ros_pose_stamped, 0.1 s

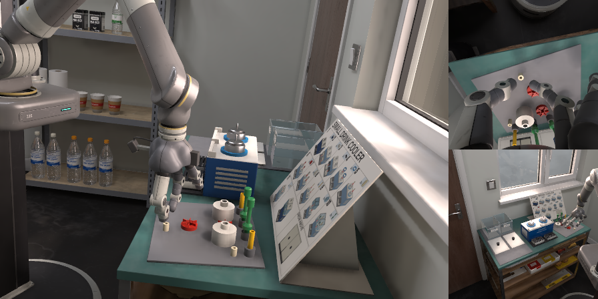R 622 -27 65, -1 6 -100, -18 98 6, 25, tips 0 -26 176, 30 124 157, 0 23 178, -30 123 158. Base. Camera 1107 -781 507, -41 86 -31, 88 46 11
pose: {position: {x: 0.6222, y: -0.0272, z: 0.0648}, orientation: {x: 0.092, y: -0.995, z: -0.029, w: 0.003}}
gripper: {position: 0.0249}
thumb: {thumb_x: 0.0000, thumb_y: -0.0257, thumb_z: 0.1763}
index: {index_x: 0.0303, index_y: 0.1242, index_z: 0.1572}
middle: {middle_x: 0.0000, middle_y: 0.0226, middle_z: 0.1782}
ring: {ring_x: -0.0303, ring_y: 0.1234, ring_z: 0.1582}
base: {forward: 0.0000, left: 0.0000, turn_left: 0.000}

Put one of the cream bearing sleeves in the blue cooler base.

pose: {position: {x: 0.6216, y: -0.0308, z: 0.0574}, orientation: {x: 0.094, y: -0.995, z: -0.026, w: 0.001}}
gripper: {position: 0.0254}
thumb: {thumb_x: 0.0000, thumb_y: -0.0256, thumb_z: 0.1765}
index: {index_x: 0.0303, index_y: 0.1247, index_z: 0.1567}
middle: {middle_x: 0.0000, middle_y: 0.0232, middle_z: 0.1784}
ring: {ring_x: -0.0303, ring_y: 0.1241, ring_z: 0.1579}
